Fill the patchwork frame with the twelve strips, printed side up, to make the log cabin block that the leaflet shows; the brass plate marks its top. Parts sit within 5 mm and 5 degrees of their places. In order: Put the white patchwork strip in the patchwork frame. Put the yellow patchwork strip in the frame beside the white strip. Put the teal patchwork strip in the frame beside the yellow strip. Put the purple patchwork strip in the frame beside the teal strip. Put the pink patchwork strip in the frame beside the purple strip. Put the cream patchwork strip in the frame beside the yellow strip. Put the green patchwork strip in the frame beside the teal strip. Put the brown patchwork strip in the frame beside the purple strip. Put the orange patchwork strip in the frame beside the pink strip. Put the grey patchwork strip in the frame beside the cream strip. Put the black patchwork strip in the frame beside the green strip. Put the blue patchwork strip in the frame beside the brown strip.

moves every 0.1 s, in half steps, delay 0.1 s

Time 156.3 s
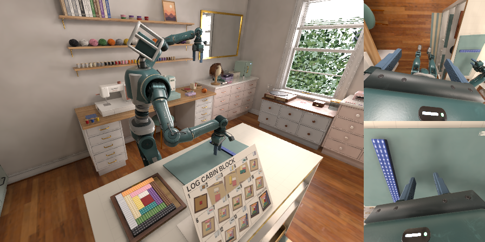C527 R562663466500600500434500425046e494618437 L536546617501600500540500408110e464513622

R562500575501528498500e573506553
R550500561502522501500e557500542
R536498543500516500500
R524500527501510498500
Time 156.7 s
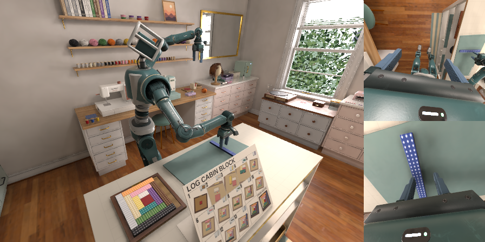C527 R573663479499600500422499437046e506619447 L536546617501600500540500408110e464514622

R514500516501506498500
R506500508
R503500503
R502500501
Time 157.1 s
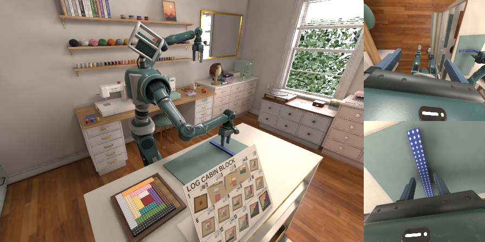C527 R575663481500600500421500439046e508619449 L536546617501600500540500408110e464514622

hold
hold
R502512501
R502526501
R502534501
